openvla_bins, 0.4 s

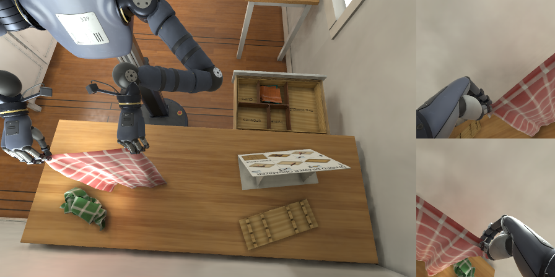R -509 52 601, 4 61 79, 15 78 -60, 0, tips 16 42 123, 21 57 125, 5 56 125, -12 52 122, -28 54 109. L -236 31 613, 0 61 79, -2 -79 61, 0, tips 14 -39 125, 21 -51 126, 4 -49 126, -12 -47 121, -27 -49 109. Base. Camera 1202, 1 -30 -95

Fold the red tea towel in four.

127 128 128 128 128 128 0 128 128 128 128 128 128 128 128 128 128 128 128 128 128 128 128 128 128 128 128 128 0 128 128 128 128 128 128 128 128 128 128 128 128 128 128 128 39 130 116
